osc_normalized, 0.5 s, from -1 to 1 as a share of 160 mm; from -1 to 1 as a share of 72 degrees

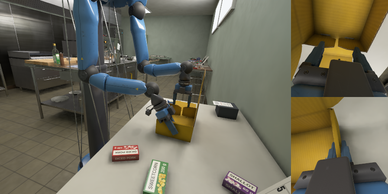R 488 -152 41, 59 1 -81, 1 -100 0, 13. L 466 104 86, 0 0 -100, -100 2 0, 78. Base. Camera 577 -750 400, -37 87 -32, 91 40 5

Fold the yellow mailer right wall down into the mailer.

[0.002, 0.000, -0.001, 0.000, 0.000, 0.000, 1.00, 0.000, 0.000, 0.000, 0.000, 0.000, 0.000, -0.67, 0.000, 0.000, 0.000]
